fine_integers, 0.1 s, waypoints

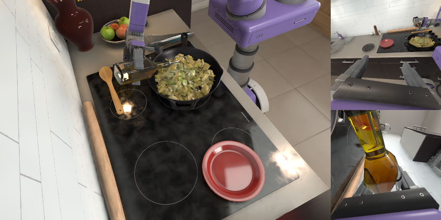R 178 -656 181, 96 -28 6, 3 32 95, 61. L 434 78 322, 18 -91 -38, -94 -5 -33, 94. Camera 656 -731 670, -52 17 -84, 40 91 -7
17812,-65633,18114,10775,11238,7700,6076,43376,7806,32246,14455,-17162,13154,9400

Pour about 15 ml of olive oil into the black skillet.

16831,-65859,18314,10899,11228,7760,5119,43366,7856,32246,14452,-17159,13160,9400
